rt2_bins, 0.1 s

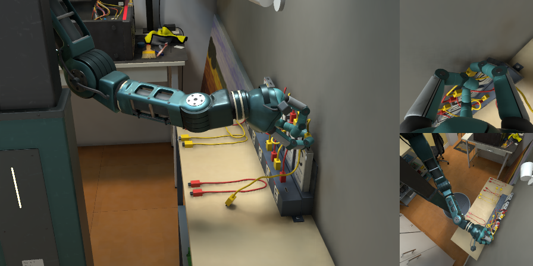R -165 -611 189, 0 -85 -52, 2 52 -85, 17, tips 0 15 120, 15 9 151, -16 9 154. Base. Camera -1047 -286 688, 87 -9 -48, -11 -99 0

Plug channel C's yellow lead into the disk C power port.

0 128 127 128 135 125 127 251 128 128 128 128 128 128 128 128 128 128 128 128
